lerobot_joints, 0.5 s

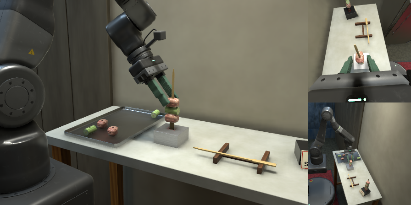R joints 6 25 105 129 -51 109, 433 -136 120, 10 -62 -78, -99 -15 -1, 44. Torso joints 464. Camera -230 -580 332, 77 57 -27, 60 -80 0
{"j1.pos": 6.1, "j2.pos": 24.7, "j3.pos": 105.0, "j4.pos": 128.8, "j5.pos": -51.3, "j6.pos": 109.3, "grip.pos": 40, "t1.pos": 464.0}

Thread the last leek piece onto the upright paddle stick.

{"j1.pos": -1.3, "j2.pos": 20.0, "j3.pos": 110.7, "j4.pos": 119.4, "j5.pos": -42.3, "j6.pos": 108.2, "grip.pos": 40, "t1.pos": 464.0}
